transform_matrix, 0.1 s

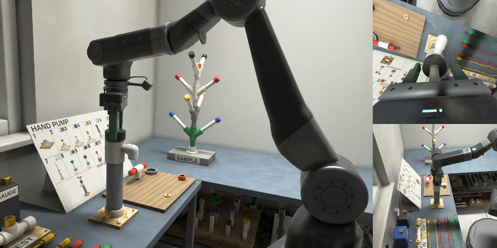R 600 198 273, 0 0 -100, -77 64 0, 75. Base. Camera -146 614 476, 72 -67 -20, -67 -74 6
matrix: -0.640 -0.768 0.005 0.600 -0.768 0.640 0.001 0.198 -0.004 -0.003 -1.000 0.273; gripper: 0.075
base: 0.000 0.000 0.000

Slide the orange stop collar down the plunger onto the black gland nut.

matrix: -0.637 -0.771 0.004 0.600 -0.771 0.637 0.000 0.196 -0.003 -0.003 -1.000 0.287
